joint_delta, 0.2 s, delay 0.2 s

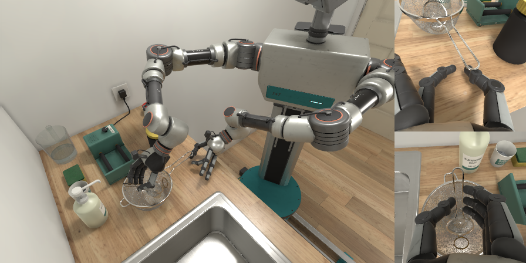R joints 101 51 -108 89 -127 69 -16, 711 -412 117, 59 -36 -72, -45 -89 8, 12, tips 0 -17 145, 23 14 146, 0 13 146, -23 11 146. L joints 88 -20 -109 87 -159 59 5, 477 -322 40, 64 -61 -47, -69 -72 0, 14, tips 0 16 145, 23 -102 129, 0 -15 147, -23 -103 129. Torso joints 726. Base. Camera 996 -1 769, -63 -36 -68, -45 89 -5

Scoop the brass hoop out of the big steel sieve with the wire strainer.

R499496506473541499465488t500522490i500489496m500487494r500486494 L500501500502500501501501t500501500i500500500m500500500r500500500 B500500500
